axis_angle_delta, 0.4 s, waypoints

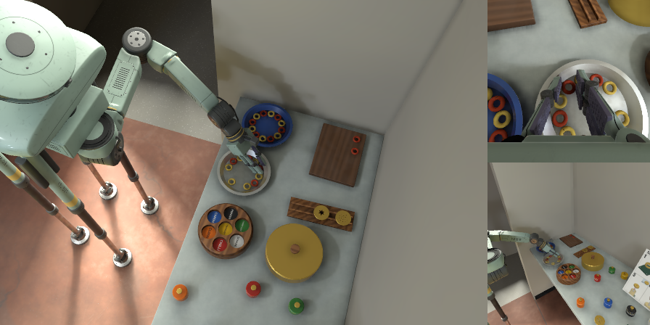R 670 226 34, 63 -14 -76, -17 -99 4, 26. Base. Camera 883 -435 1473, -17 41 -90, 92 39 1

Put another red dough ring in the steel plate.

position: 0.0 0.0 -0.2; gripper: 3.3
base: 0.0 0.0 0.0
